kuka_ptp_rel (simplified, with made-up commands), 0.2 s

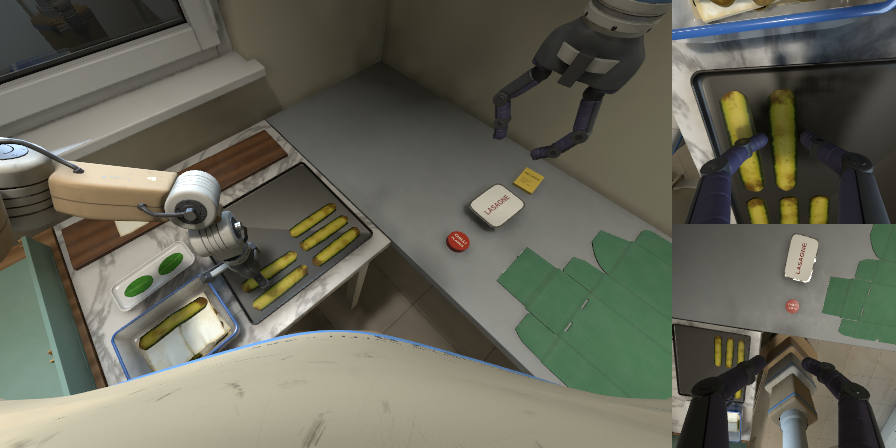R joints 140 30 -127 104 -71 38 -69, 380 -271 389, 0 0 -100, -69 -73 0, 41, tips 0 -29 146, 0 28 147. L joints 70 27 -110 103 -60 -26 19, 302 191 30, 4 -5 -100, 79 61 0, 37, tips 0 27 147, 0 -27 147. Torso joints 591. Base. Head 0 60. Camera 84 0 663, 50 0 -87, 0 -100 0

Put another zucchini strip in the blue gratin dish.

R: GRIP(40.9)
L: PTP_REL {A1 -0.93, A2 -0.05, A3 -0.29, A4 -1.50, A5 1.47, A6 0.00, A7 -1.94}
